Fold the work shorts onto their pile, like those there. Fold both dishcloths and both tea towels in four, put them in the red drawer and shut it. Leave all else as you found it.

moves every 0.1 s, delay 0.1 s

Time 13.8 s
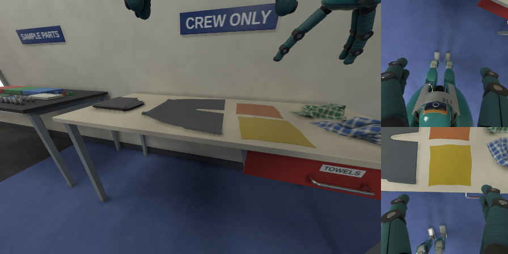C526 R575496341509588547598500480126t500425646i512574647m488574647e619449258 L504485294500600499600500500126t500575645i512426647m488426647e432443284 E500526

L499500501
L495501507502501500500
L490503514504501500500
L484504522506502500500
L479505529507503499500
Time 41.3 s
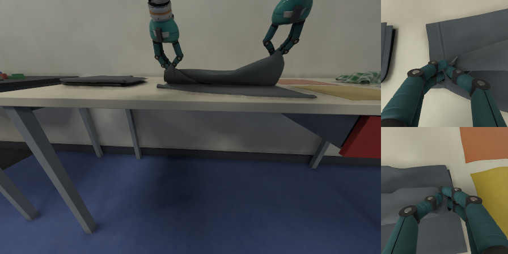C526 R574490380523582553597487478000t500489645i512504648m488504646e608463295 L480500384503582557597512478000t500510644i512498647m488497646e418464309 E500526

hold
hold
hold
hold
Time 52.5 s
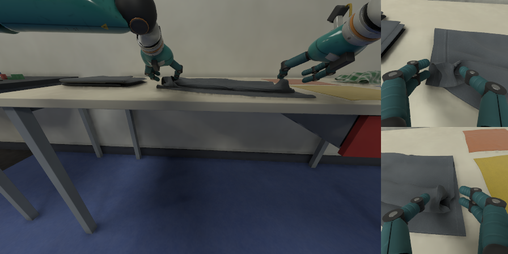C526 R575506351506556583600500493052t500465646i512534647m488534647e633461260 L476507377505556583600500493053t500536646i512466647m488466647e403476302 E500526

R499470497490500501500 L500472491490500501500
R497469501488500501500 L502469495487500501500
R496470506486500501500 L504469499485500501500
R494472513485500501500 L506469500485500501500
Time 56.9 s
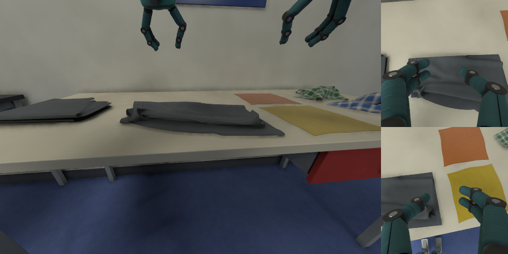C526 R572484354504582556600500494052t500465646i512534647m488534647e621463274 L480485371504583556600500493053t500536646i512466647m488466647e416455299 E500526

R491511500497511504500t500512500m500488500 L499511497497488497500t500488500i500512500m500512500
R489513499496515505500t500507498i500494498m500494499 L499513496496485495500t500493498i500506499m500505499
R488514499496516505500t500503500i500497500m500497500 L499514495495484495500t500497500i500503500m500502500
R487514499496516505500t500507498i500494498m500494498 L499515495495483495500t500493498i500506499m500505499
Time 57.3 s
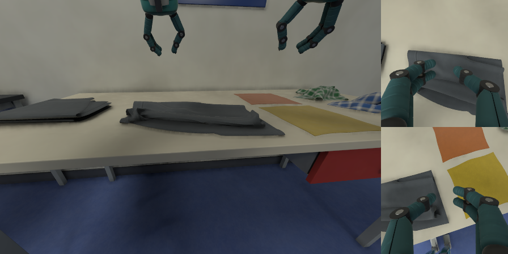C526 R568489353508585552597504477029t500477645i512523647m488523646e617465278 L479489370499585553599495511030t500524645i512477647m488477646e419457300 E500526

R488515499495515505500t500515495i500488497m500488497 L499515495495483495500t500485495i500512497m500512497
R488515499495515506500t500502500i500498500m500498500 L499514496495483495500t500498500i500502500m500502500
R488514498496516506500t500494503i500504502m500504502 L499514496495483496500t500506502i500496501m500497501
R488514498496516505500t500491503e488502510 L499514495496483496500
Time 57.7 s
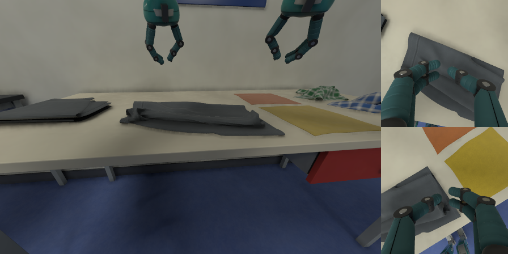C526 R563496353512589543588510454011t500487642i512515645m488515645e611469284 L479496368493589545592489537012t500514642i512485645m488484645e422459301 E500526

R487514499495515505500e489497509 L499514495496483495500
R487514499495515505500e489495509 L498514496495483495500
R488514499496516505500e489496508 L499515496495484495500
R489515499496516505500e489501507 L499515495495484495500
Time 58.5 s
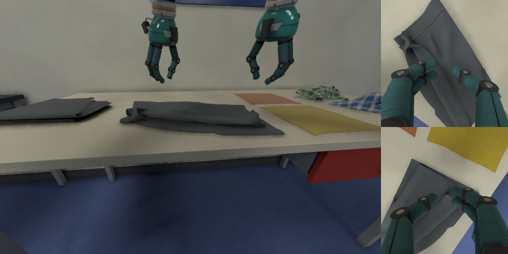C526 R552509351514596524555512417026t500478645i512521647m488521647e600469291 L477509363488596526559486579026t500522645i512479646m488479646e427467302 E500526

R489515498495515505500 L498516495495483496500
R488515499496515506500 L499514495495483495500
R489514499496515505500 L499513496496483495500
R488514499495516505500 L498515496495483495500
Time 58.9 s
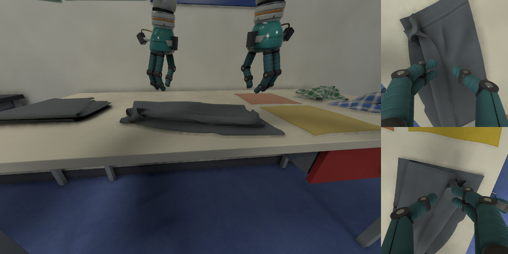C526 R546516350511599514529510405026t500478645i512521647m488521647e594473294 L477516360491599514533490594026t500522645i512479646m488479646e428471302 E500526

R488514499496516506500 L498515496495484495500
R489515499496515506500 L498515495496484495500
R489515498496515505500 L498515495496483496500
R489513499496515505500 L498513496495484496500
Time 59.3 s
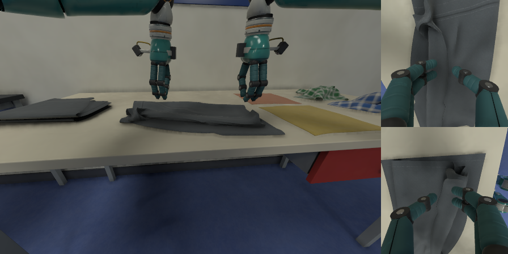C526 R541523350505600505505505400026t500478645i512521647m488521647e591477296 L476523358496600505507495600026t500522645i512479646m488479646e427476302 E500526

R491511499497512504500 L499511497496488496500
R495508499498507502500 L499507498498492497500
R497503500499503501500 L499503499499496499500
R499500500
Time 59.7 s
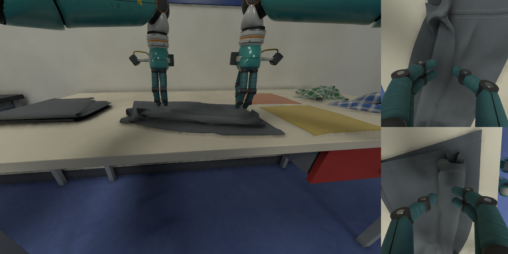C526 R538527349501600500489500401026t500478645i512521647m488521647e589480296 L476527357500600500490500600026t500522645i512479646m488479646e427478301 E500526

L500500500
hold
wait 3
R499500499
hold
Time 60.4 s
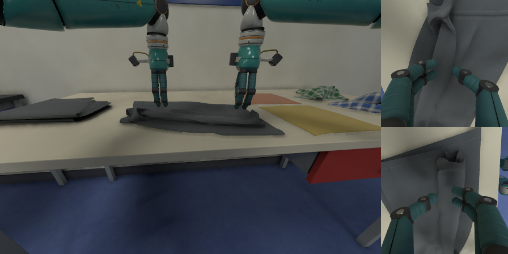C526 R537527349500600500489500401026t500478645i512521647m488521647e589480296 L475527357500600500490500600026t500522645i512479646m488479646e427478301 E500526

R500500500
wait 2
R500503500 L500503500
R500506500 L500506500
R500510501 L499510501
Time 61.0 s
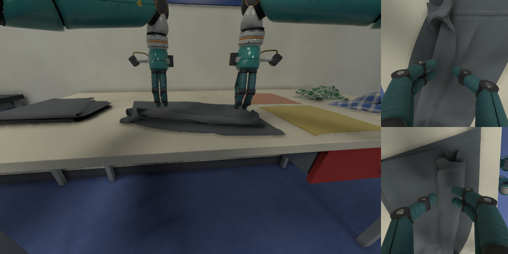C526 R537528349500600500489500401026t500478645i512521647m488521647e589480296 L475528357500600500490500600026t500522645i512479646m488479646e427479301 E500526

R501512501 L499512502
R501513500 L499513502
R501513500 L499513501
R500513501 L499513501
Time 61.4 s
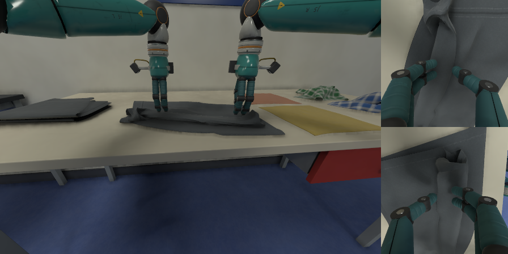C526 R538532349500600500489500401026t500478645i512521647m488521647e589482296 L475532358500600500490500600026t500522645i512479646m488479646e427481301 E500526

R500512501 L499512502
R501509501 L499509502
R501506500 L499506501
R500503500
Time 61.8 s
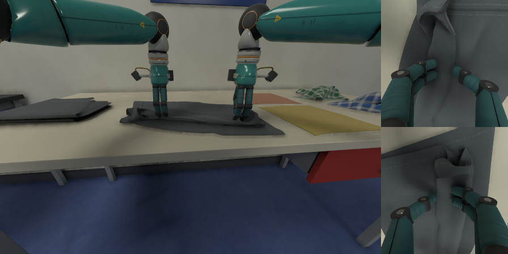C526 R538537349500600500489500401026t500478645i512521647m488521647e589484295 L475537358500600500490500600026t500522645i512479646m488479646e428483300 E500526

L500502500
hold
Lm500500501
R500500500499500500500
R500502501496500501500 L499501500496500500500
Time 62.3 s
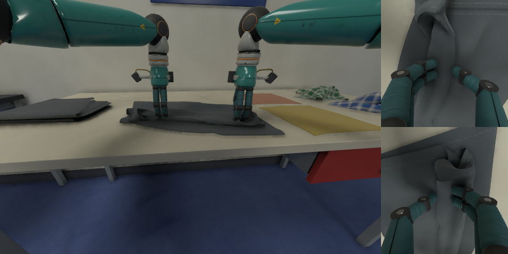C526 R538538349500600500489500401026t500478645i512521647m488521647e589485295 L475538358500600500490500600026t500522645i512479646m488479646e428483300 E500526

R500503501493500501500 L499502501493500499500
R500502501 L500501501495500499500
hold
R499501500500500500500 Lt500500501
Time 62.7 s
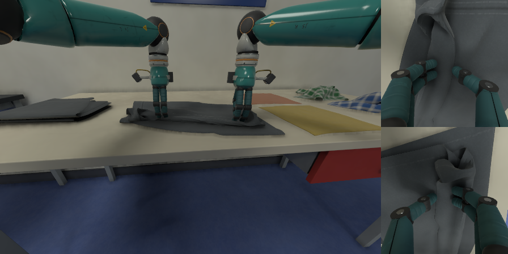C526 R538539349499600493489493401026t500478645i512521647m488521647e586485296 L475538358501600493490507599026t500522645i512479646m488479647e431482301 E500526

Ri500501500 L500501500
R500500500
Rt500504500i500495500m500495500 Lt500494500i500505500m500506500
hold
Rt500504500i500495500m500495500 Lt500494500i500505500m500506500
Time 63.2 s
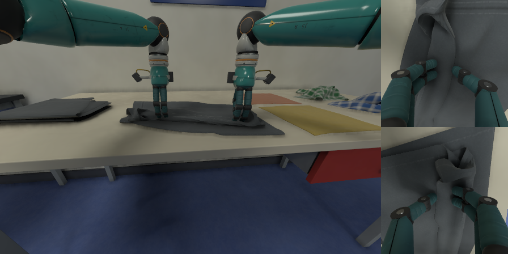C526 R538539349499600493489493401022t500480645i512519647m488519647e586485296 L475538358501600493490507599022t500520646i512481647m488481647e431482301 E500526

Rt500504500i500494500m500494500 Lt500494500i500505500m500506500
Rt500504500i500494500m500494500 Lt500494500i500505500m500506500
Rt500504501i500494500m500494500 Lt500493499i500505500m500506499
Rt500505500i500494499m500494499 Lt500493499i500506500m500506499
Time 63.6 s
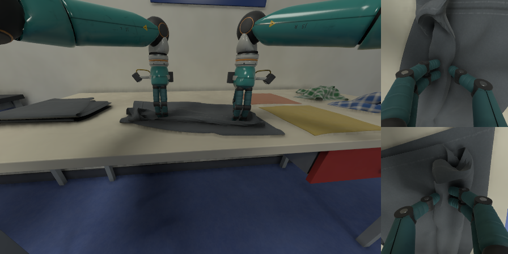C526 R538539349499600493489493401012t500484645i512513647m488512647e586485296 L475538358501600493490507599010t500514646i512486647m488488647e431482301 E500526

Rt500505500i500494500m500494500 Lt500493499i500506499m500506499
Rt500506500i500494500m500494500 Lt500494500i500507500m500505500
Rt500505500i500494500m500495500 Lt500494500i500506500m500505500
Rt500506499i500493499m500494499 Lt500499499i500507499m500506499
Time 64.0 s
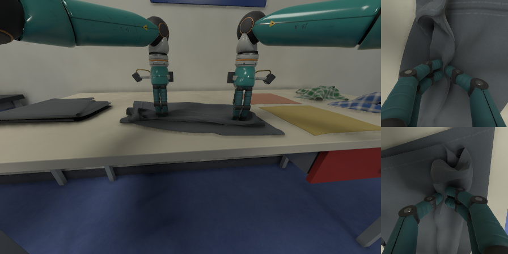C526 R538539349499600493489493401002t500489646i512508647m488507647e586485296 L475538358501600493490507599002t500510646i512489647m488492647e431482301 E500526

Rt500507499i500493499m500493499 Li500509498m500507499
Rt500509496i500493497m500493497 Lt500490496i500508497m500506497
Rt500520490i500484492m500484492 Lt500479491i500515493m500513493
Rt500529483i500477487m500476487 Lt500470483i500522488m500520488
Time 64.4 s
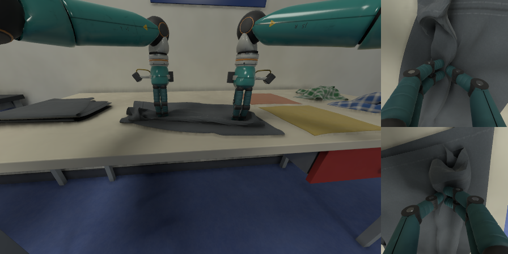C526 R538538349499600493489493401000t500490647i512506648m488506648e586485296 L475538358501600493490507599000t500510647i512492648m488494647e431482301 E500526

Rt500531481i500475486m500475486 Lt500469481i500524486m500523487
Lm500522488
hold
hold
hold
hold
hold
R500502500
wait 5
R500499499501500500500 L499500499501500501500
R500496498503500500500 L499497498503500501500
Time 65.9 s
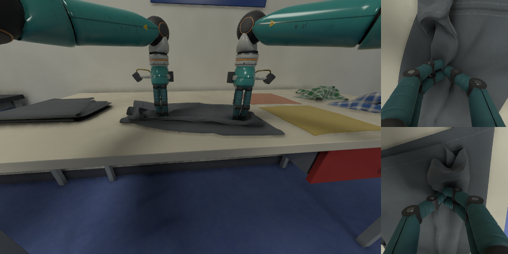C526 R538538349499600494489494401000t500491646i512504647m488505647e586484296 L475538358501600493490507599000t500507646i512492647m488495647e431482301 E500526

R500492497506500499500 L499494498506500501500i500523487
R500489496507500499500 L500490497507500501500
R500488496507500499500 L500488496507500501500
R501488496507501499500 L500489497507500500500
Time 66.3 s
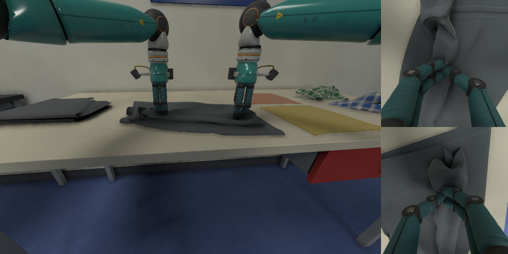C526 R538534348500600503489503401000t500492646i512504647m488504647e591483294 L475534357499600502490498599000t500506645i512493647m488496646e425482300 E500526

R500491496505500500500 L500492497506500500500
R500495498504500500500 L500495498504500500500
R500498499
R500499500
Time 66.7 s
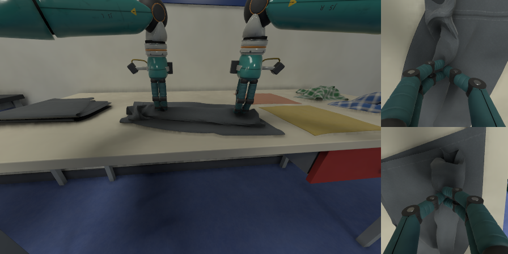C526 R537531347501599510489510401000t500492646i512504647m488504647e593483293 L475531356499600510490490599000t500506645i512493647m488496646e421482300 E500526

hold
hold
hold
R500496499502499499500 L500496499503500501500
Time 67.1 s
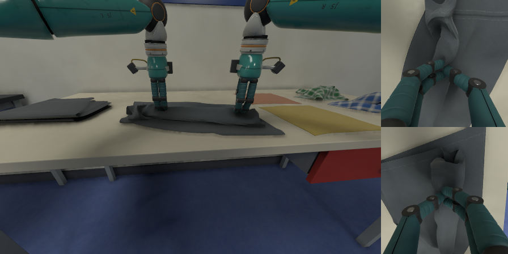C526 R537531347501599510488510401000t500492646i512504647m488504647e593482293 L475531356499600510490490599000t500506645i512493647m488496646e421482299 E500526

R500491498505499499500 L500492499506500501500
R501486496509499499500 L500489498509500501500
R502485494511498499500 L500488497511500501500
R502487492512498499500 L500489496511500501500
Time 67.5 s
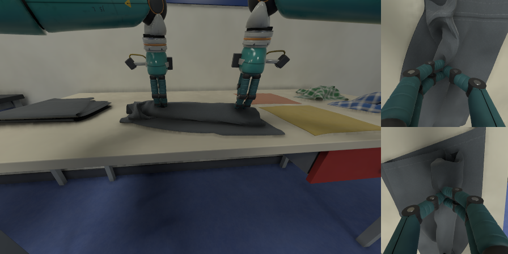C526 R538526346502598520491520403000t500492646i512504647m488504647e596481292 L475527356498598520490480597000t500506645i512493647m488496646e418481299 E500526

R501490491512498499500 L501492495512500501500
R502493491512497499500 L501495495512500501500
R502496491512497499500 L501498494512500502500
R502500489512498500500 L501500494512500502500
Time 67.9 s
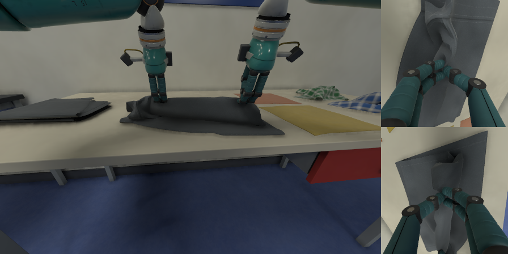C526 R538522342502591541496541409000t500492646i512504647m488504647e604480288 L476524354496592540491460591000t500505645i512493647m488496646e412481297 E500526

R503503488512499500500 L501502493512500502500
R504506486512499499500 L501506490512500501500
R503510484512498499500 L501509488512500501500
R503514482512498500500 L501512486512499502500
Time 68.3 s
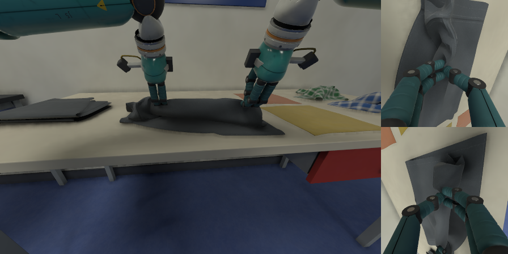C526 R539524336501582557498557418000t500492646i512504647m488504647e610483282 L476526350495582557492443582000t500505645i512493647m488496646e408485294 E500526

R504516481511498500500 L501514485511499502500
R504515485509499499500 L501512488509500501500
R503511490506500499500 L500509493506500501500
R501506494503500500500 L499505497
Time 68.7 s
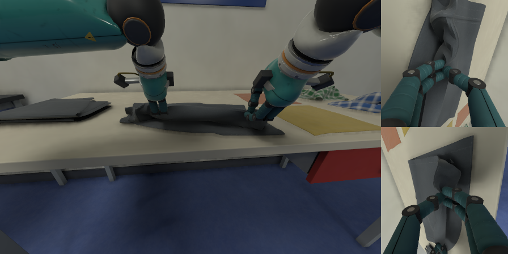C526 R540530330500573568500568427000t500492646i512504647m488504647e613489277 L477530345494574567493432573000t500505645i512493647m488496646e407490292 E500526

hold
hold
hold
hold
R502503499 L499503499501500501500
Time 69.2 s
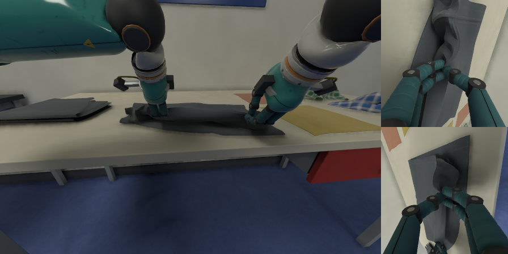C526 R540530329499573569500569427000t500492646i512504647m488504647e614489277 L477530344494573568493432573000t500505645i512493647m488496646e407490292 E500526

R502505496 L499505496502500501500
R502507493501500499500 L499506493503499501500
R502509492502500499500 L499507492504499501500
R503510491502500500500 L500509491504500501500t500474483
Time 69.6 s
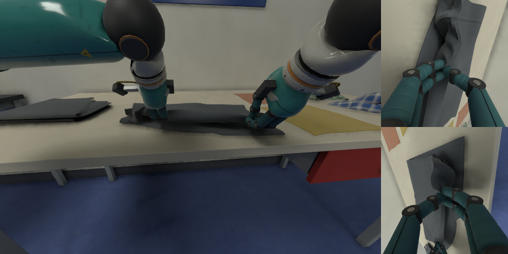C526 R540533327500571570501570429000t500492646i512504647m488504647e614491275 L477533342493570571493429570000t500505645i512493647m488496646e407493291 E500526

R502509491502500500500 L500509491504500501500e500503498
R502508493 L500507494504499501500e501497501
R502505496501501500500 L499504497e501496502
R502503498 L499503498e500498501
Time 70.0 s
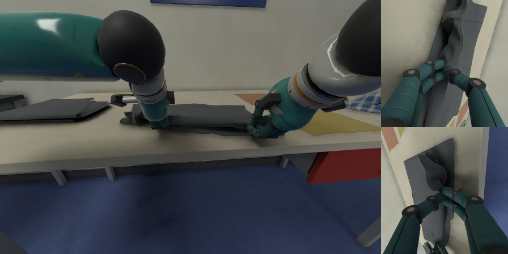C526 R541535324499570572501572430000t500492646i512504647m488504647e615493273 L478536339493566575493425566000t500505645i512493647m488496646e407493291 E500526

Le499499501
R501501500 L498500501500500500500
hold
hold
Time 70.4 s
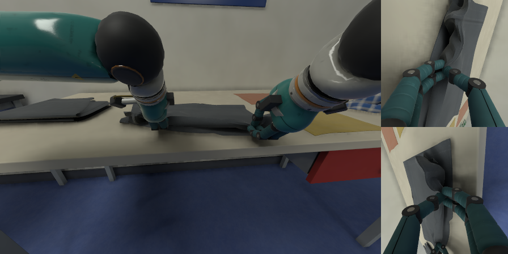C526 R541536324499569572500572431000t500492646i512504647m488504647e615494273 L478535338493566575493425566000t500505645i512493647m488496646e407492291 E500526

R501501501497500499500t500528482i500478487m500477487 L499501502496499501500i500522488m500520489
R501501502493500499500t500519488i500487492m500487492 L499501502493499501500t500484490i500513492m500511493
R501500502489500500500t500499497i500506498m500506498 L498500503489500500500t500505498i500496498m500494499
R502499502486500500500t500484499i500519499m500519499 L498500503486500499500t500519500i500484499m500482500
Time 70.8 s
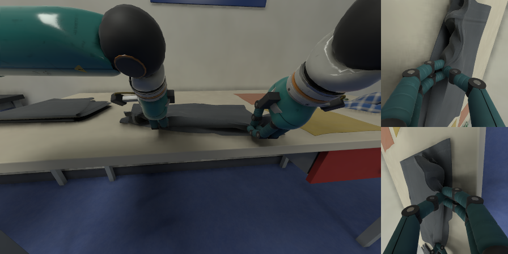C526 R540536324499576566501566424000t500492645i512505646m488506646e615492274 L478536339493573568493431572000t500505644i512491646m488494645e407491292 E500526

R501499502484500500500t500481500i500521500m500520500e497485509 L499499502485499499500t500522501i500483500m500480501
R500499502484500500500m500516501 L500499501484500499500
R500499502485500500500t500494501i500507501m500507501 L500499501484500498500t500506501i500494501
R499501501485500500500m500502500 L500500501485500498500m500498500
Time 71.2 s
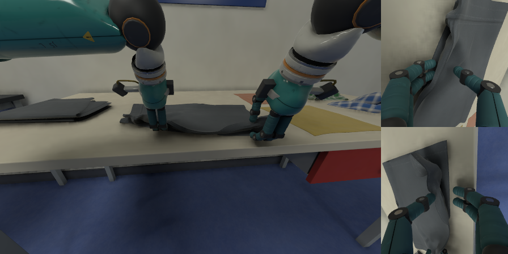C526 R541536324500587549500549413033t500474645i512524646m488524646e614487277 L477536339494585552492448585033t500526645i512476646m488476646e407489293 E500526

R499501500486500500500 L501500500485500498500
R500502499486500500500 L501501500485500498500m500501500
R501502499486500500500 L500501499485500499500
R500502498486500500500 L500502498485500499500
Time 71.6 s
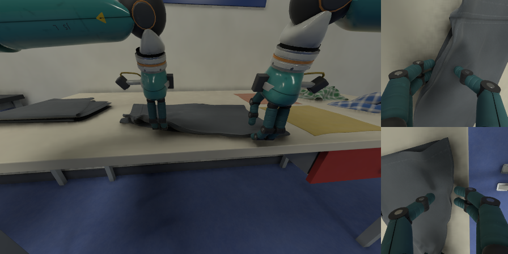C526 R541537324500597526500526403034t500474646i512525647m488525646e610485281 L477537338497596528490472595033t500526646i512475647m488475646e410486295 E500526

R499502497487500500500 L500502497485500498500
R500503495488500500500 L500502495486500498500
R500502496491499500500 L501501496489500499500
R500501497494499500500 L501501497493500500500
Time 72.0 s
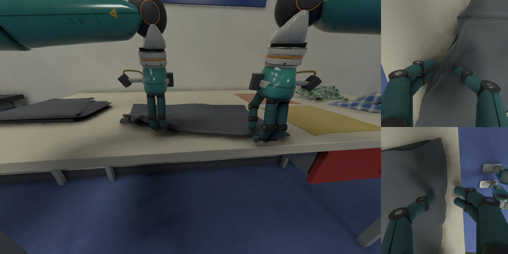C526 R541538322500600510500510400034t500474646i512525647m488525646e608485283 L478537336499600510490490599033t500526646i512475647m488476646e412486295 E500526

R500501498497500500500 L500501498497500500500
hold
hold
hold
R501501495499500500500 L501501496499500500500
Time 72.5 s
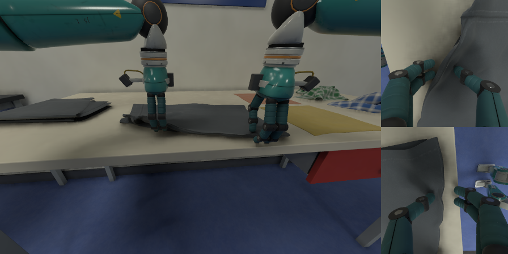C526 R541538321500600506501506400034t500474646i512525647m488525646e607485284 L478538335499600505490495599033t500526646i512475647m488476646e413486296 E500526

R501501489 L502501490498500500500
R501501485498500500500 L503501486498500500500
R502501482497500500500 L503501484498500500500
R502501483497500500500 L503500484497500499500
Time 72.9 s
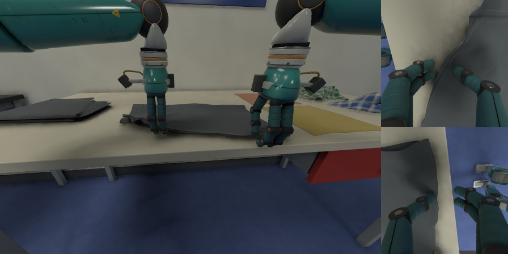C526 R541538317500600504501504400034t500474646i512525647m488525646e608486283 L478538331499600503490497599033t500526646i512475647m488476646e413487295 E500526

R501499487498500499500 L502498486
R501492490 L501492488499500500500
R501486491499500500500 L501486490
R501483495 L501483493e499488503
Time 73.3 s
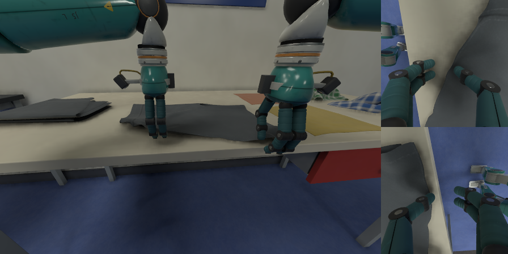C526 R542537310500600501501501400034t500474646i512525647m488525646e610485281 L479536325500600500490500600033t500526646i512475647m488476646e411488295 E500526

R500484498 L500484497e498483503
R499485501 L499485500e498483503
R499486504 L499487502e498485503
R499488507 L498488504
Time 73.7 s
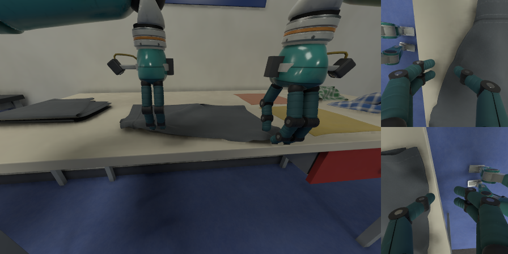C526 R542530309500600501500501400034t500474646i512525647m488525646e610482282 L479529323500600501490499600033t500526646i512475647m488476646e410481296 E500526

R498487509 L497487506
R496488512 L496488508
R496489514 L496489510
R496490517e492491508 L495490512
